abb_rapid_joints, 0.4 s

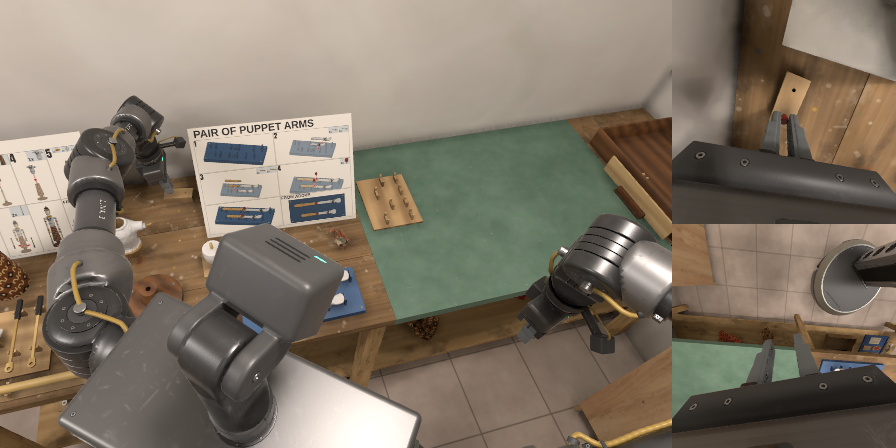R joints 137 47 -124 126 -74 26 106, 421 -330 312, 0 0 -100, -84 54 0, 28. L joints 86 46 -128 34 -56 37 39, 571 629 50, 9 -11 -99, -78 -62 0, 11. Torso joints 736. Base. Camera -42 -122 1047, 56 22 -80, 41 -91 5
T_ROB_R: MoveAbsJ [137.4,47.0,-124.2,126.5,-73.9,26.1,106.4], vmax, fine, tool0;
T_ROB_R: g_MoveTo 27.6;
T_ROB_L: MoveAbsJ [85.7,46.2,-127.6,33.9,-55.8,37.0,38.6], vmax, fine, tool0;
T_ROB_L: g_MoveTo 10.6;
Set_torso [736.4];
Set_base [0.0,0.0,0.0];

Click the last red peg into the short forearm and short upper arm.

T_ROB_L: MoveAbsJ [88.6,47.4,-127.3,36.4,-58.4,35.6,37.8], vmax, fine, tool0;
T_ROB_L: g_MoveTo 0.0;
